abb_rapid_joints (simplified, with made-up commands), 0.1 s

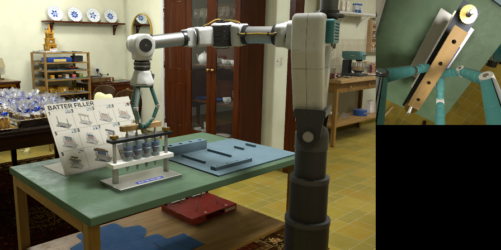R joints 92 15 -98 68 -88 84 76, 603 23 213, 3 -2 -100, -92 39 -4, 18, tips 0 -24 199, 7 9 197, -7 9 197. Torso joints 467. Base. Camera -200 1322 507, 42 -89 -19, -90 -43 0
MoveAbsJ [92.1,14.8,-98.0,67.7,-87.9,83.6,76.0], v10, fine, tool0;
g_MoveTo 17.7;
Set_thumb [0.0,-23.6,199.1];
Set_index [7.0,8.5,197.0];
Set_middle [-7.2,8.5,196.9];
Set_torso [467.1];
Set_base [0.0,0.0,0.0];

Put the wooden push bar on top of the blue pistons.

MoveAbsJ [91.3,14.7,-98.3,67.3,-88.4,82.9,75.9], v50, fine, tool0;
g_MoveTo 2.8;
Set_thumb [0.0,-12.2,195.7];
Set_index [2.3,1.5,194.5];
Set_middle [-2.5,1.5,194.4];
Set_base [-0.1,0.0,0.0];
